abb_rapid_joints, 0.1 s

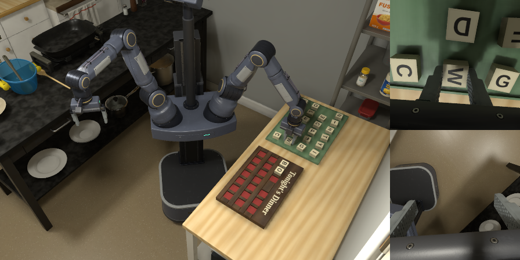R joints 60 -4 29 83 -15 90 -33, 312 -465 299, 0 0 -100, 0 -100 0, 110. L joints -6 25 -62 113 14 39 79, 304 465 31, 0 1 -100, 67 74 0, 33. Torso joints 500. Base. Camera 1422 -132 1338, -69 7 -72, 12 99 -2
T_ROB_R: MoveAbsJ [60.3,-4.2,28.9,83.4,-15.0,89.7,-32.6], vmax, fine, tool0;
T_ROB_R: g_MoveTo 110.0;
T_ROB_L: MoveAbsJ [-6.4,24.8,-61.7,112.6,13.8,39.5,78.6], vmax, fine, tool0;
T_ROB_L: g_MoveTo 32.9;
Set_torso [499.5];
Set_base [0.0,0.0,0.0];

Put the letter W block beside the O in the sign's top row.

T_ROB_R: MoveAbsJ [60.3,-4.2,28.8,83.4,-14.9,89.6,-32.7], vmax, fine, tool0;
T_ROB_L: MoveAbsJ [-11.2,22.7,-65.2,111.8,11.0,42.6,81.5], vmax, fine, tool0;
T_ROB_L: g_MoveTo 23.9;
